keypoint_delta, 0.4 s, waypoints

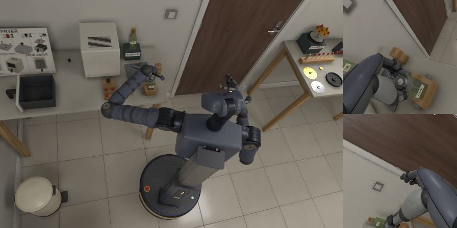R 555 1179 904, -82 -10 57, 56 11 82, 96, tips 15 -12 123, 21 106 124, 4 106 125, -13 107 122, -28 104 102. L 119 1350 987, 0 100 0, -38 0 -93, 32, tips 15 -23 124, 24 -71 126, 6 -71 125, -10 -43 56, -22 -42 51. Base. Camera 2351, 16 87 47, 98 -18 0

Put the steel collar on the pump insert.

R501500500 L500500502487500534516500465t500485497i499508498m500506498r500500500l500500500
